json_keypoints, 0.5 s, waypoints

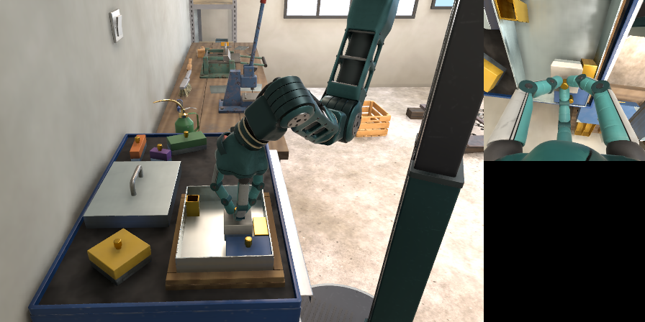R 220 424 1056, 5 4 -100, -100 -7 -6, 9, tips 0 -12 152, 12 7 152, -11 6 152. Base. Camera -39 927 1485, 39 -78 -49, -89 -45 0
{"arm": {"points": [213.3, 418.8, 1175.6, 234.0, 424.9, 1056.7, 205.5, 422.9, 1055.1], "thumb": [0.0, -12.2, 152.2], "index": [11.5, 6.6, 151.7], "middle": [-10.6, 6.1, 152.1]}, "base": [0.0, 0.0, 0.000]}

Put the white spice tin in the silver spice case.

{"arm": {"points": [209.8, 419.1, 1152.0, 226.2, 425.2, 1032.9, 206.3, 423.8, 1031.7], "thumb": [0.0, -3.1, 147.6], "index": [0.4, 0.2, 145.2], "middle": [1.3, -0.5, 145.2]}, "base": [0.1, 0.0, 0.000]}
